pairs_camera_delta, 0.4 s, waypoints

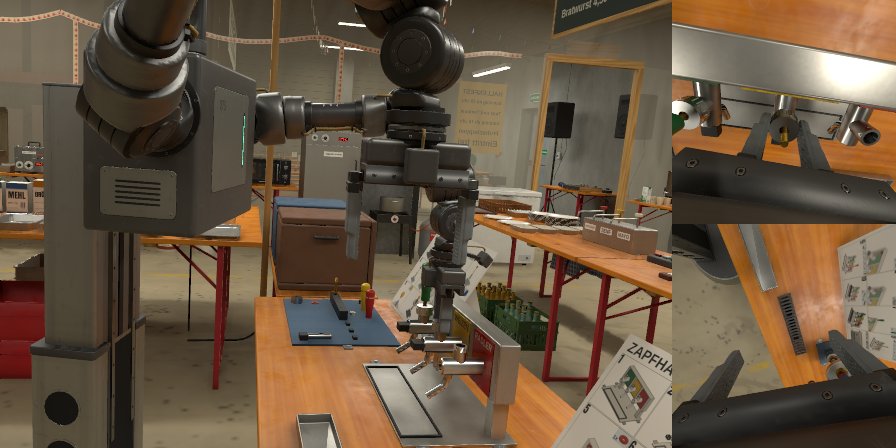R 78 29 634, -7 99 15, 99 5 9, 110. L 212 200 1149, -7 99 15, 7 15 -99, 34. Base. Camera 1287, 7 -99 -15

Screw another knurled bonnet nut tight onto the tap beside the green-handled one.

R: position x=+0 y=+0 z=+0 | L: position x=+0 y=+0 z=+0 rotation rx=-3.7 ry=+55.8 rz=+8.3 grip=-7 | base forward=+0 left=+0 turn_left=+0.0
